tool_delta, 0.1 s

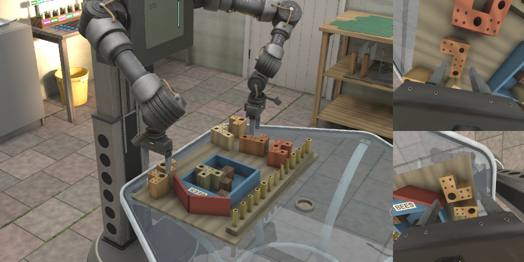R -134 935 1483, 1 100 0, -81 0 58, 89. L 243 925 1757, 0 100 -1, -42 -1 -91, 53. Base. Camera 1772, 0 47 88, 100 -1 0

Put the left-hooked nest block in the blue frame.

R501500500500500500500 L500500508500500500500 B500500500
